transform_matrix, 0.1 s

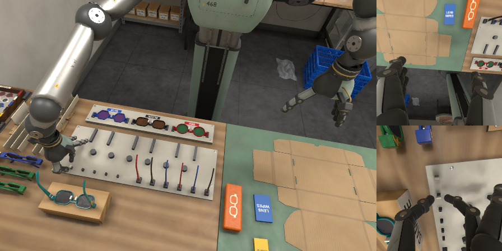R 647 -467 34, -1 0 -100, -100 2 1, 19, tips 0 -19 145, 23 102 129, 0 18 146, -23 101 131. L 486 290 327, 0 0 -100, 0 -100 0, 126, tips 0 76 145, 23 -74 147, 0 -74 147, -23 -74 147. Base. Camera 991 -34 815, -61 -4 -79, -16 98 8
right matrix: -0.019 -1.000 -0.010 0.647 -1.000 0.019 -0.001 -0.467 0.002 0.010 -1.000 0.034; gripper: 0.019; thumb: 0.000 -0.019 0.145; index: 0.023 0.102 0.129; middle: 0.000 0.018 0.146; ring: -0.023 0.101 0.131
left matrix: 1.000 0.000 -0.002 0.486 0.000 -1.000 0.001 0.290 -0.002 -0.001 -1.000 0.327; gripper: 0.126; thumb: 0.000 0.076 0.145; index: 0.023 -0.074 0.147; middle: 0.000 -0.074 0.147; ring: -0.023 -0.074 0.147
base: 0.000 0.000 0.000

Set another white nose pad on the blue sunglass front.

right matrix: -0.019 -1.000 -0.009 0.646 -1.000 0.019 -0.002 -0.466 0.002 0.009 -1.000 0.034; index: 0.023 0.103 0.129; ring: -0.023 0.102 0.130
left matrix: 1.000 0.000 -0.002 0.486 0.000 -1.000 0.000 0.290 -0.002 0.000 -1.000 0.327
